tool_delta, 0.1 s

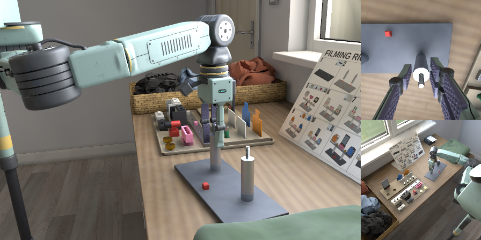R 69 277 757, 0 100 0, -33 0 94, 33. Base. Camera 376, -1 29 96, 100 5 0

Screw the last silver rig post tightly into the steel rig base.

R500500500500500509481 B500500500
